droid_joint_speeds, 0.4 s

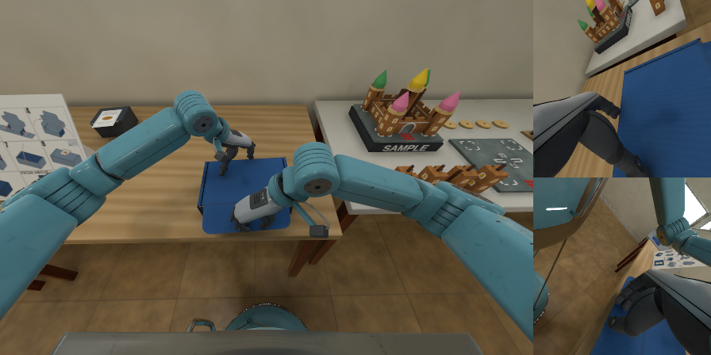R joints 66 25 -70 123 66 -72 -7, 346 29 885, 6 1 -100, -7 100 1, 23, tips 15 27 124, 21 66 125, 4 65 124. L joints 70 28 -60 98 54 -80 11, 546 89 887, -3 17 -99, -70 70 14, 96, tips 16 12 123, 19 -100 126, 4 -103 125. Torso joints 253. Base. Head 0 52. Camera 165 0 1301, 62 0 -78, 0 -100 0

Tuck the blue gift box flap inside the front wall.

[-0.11, 0.03, -0.10, -0.02, -0.22, 0.11, -0.07, 0.75, 0.000, 0.000, 0.000, 0.000, 0.000, 0.000, 0.002, 0.000, 0.001, 0.00, 0.00, 0.00, 0.01, 0.01, 0.00, -0.03, 0.14, 0.000, 0.000, 0.000, 0.000, 0.000, 0.000, 0.000, 0.000, 0.000, 0.000, 0.000, 0.000, 0.000, 0.00, 0.00]
